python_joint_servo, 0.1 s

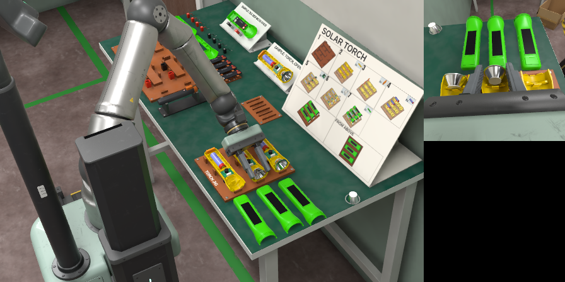R joints 45 48 -24 119 -45 51 -29, 28 -403 49, -83 -3 -55, -3 100 0, 39. Torso joints 492. Camera -1019 140 1206, 70 -28 -66, -44 -90 -9
arm.servo_j([0.793, 0.839, -0.428, 2.071, -0.777, 0.893, -0.501])
arm.gripper.move(0.039)
torso.move(0.492)

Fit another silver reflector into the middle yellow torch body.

arm.servo_j([0.749, 0.904, -0.444, 2.039, -0.784, 0.965, -0.462])
arm.gripper.move(0.037)
